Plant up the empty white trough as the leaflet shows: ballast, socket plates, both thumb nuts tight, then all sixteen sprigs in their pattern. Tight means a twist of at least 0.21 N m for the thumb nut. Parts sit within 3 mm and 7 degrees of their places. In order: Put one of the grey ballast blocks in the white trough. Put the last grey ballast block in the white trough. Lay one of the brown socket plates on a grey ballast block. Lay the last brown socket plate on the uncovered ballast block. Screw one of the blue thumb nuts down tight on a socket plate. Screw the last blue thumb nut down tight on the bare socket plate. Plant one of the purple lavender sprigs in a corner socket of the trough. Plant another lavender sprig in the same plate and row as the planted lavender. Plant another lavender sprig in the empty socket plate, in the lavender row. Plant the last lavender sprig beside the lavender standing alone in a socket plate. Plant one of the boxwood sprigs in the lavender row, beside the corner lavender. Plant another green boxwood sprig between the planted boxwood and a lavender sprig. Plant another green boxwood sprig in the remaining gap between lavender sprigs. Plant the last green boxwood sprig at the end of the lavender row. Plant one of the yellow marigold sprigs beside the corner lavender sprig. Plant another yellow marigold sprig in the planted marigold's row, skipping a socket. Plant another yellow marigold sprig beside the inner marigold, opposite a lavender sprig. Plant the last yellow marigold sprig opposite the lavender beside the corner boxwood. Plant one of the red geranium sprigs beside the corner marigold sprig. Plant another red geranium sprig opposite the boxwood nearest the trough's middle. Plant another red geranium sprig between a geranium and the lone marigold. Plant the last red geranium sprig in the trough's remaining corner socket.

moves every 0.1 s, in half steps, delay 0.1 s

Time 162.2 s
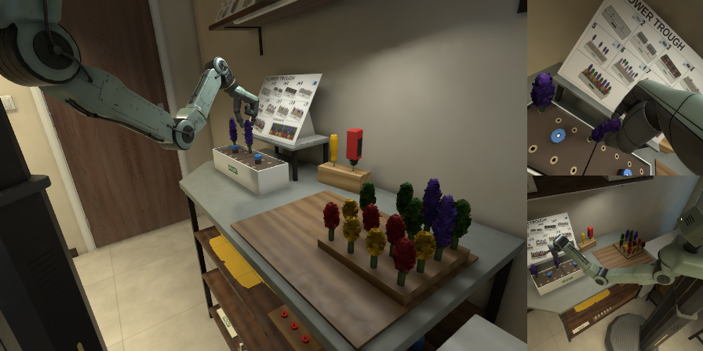C522 R479556553500600500585500553016t520531649i521578650m508554575r487551567e426545468

R500506500
hold
hold
R500502500t501506499i501494499
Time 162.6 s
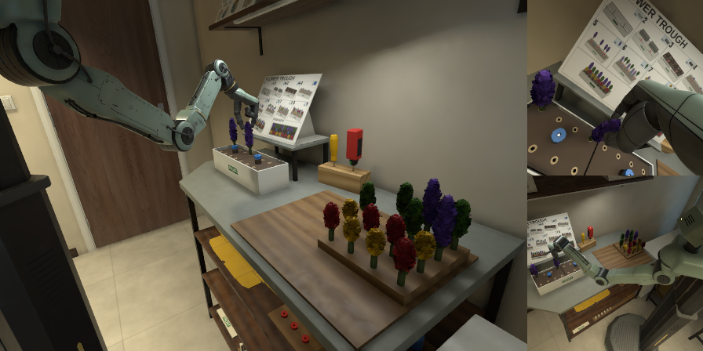C522 R479557553500600500585500553017t520531649i521578650m508554575r487551567e426546467

R500500500t501500500i500499500
Rt500499500i500501500
R500500500
Rt500499500i500501500
R500494500i500501500
R500472500t500495500i499505500m500500501r500500501
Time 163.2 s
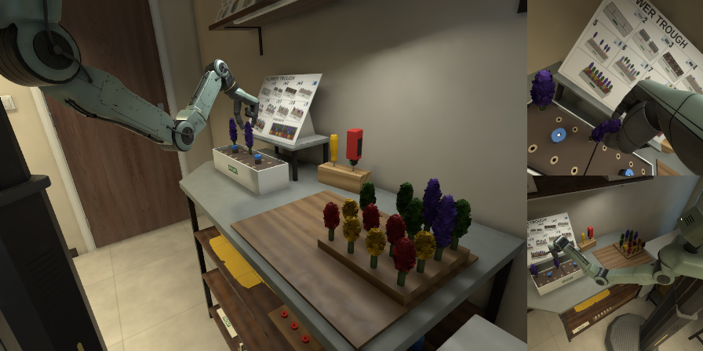C522 R479557553500600500585500553019t520529649i521580650m508554575r487551567e426546467

R505450495t500493500i499509500m500499506r500498506
R525446467t499493500i499509500m500499507r500497508
R547458436t499496500m500500507r500497508
R564478413m499500507r500499506
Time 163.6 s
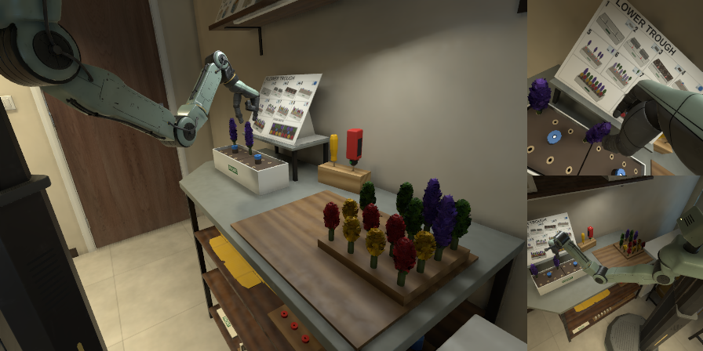C522 R482547549500600500585500553030t520522649i520589650m508553582r487549574e431543467

R573496401m499499506r500500504
R575504398m500499505
R573508401m500500502r500500502
R571510401t500501500m500500501
